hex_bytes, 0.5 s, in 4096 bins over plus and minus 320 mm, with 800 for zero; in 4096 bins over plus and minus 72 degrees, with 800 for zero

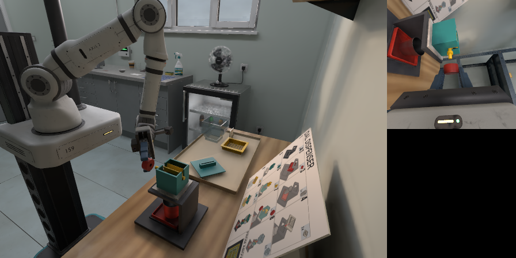R -130 338 485, 21 14 -97, -7 -99 -16, 34. Base. Camera 1322, 2 42 91, 100 -4 0

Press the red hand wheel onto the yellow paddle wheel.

84F7FD84E7F0803814FFF800800800
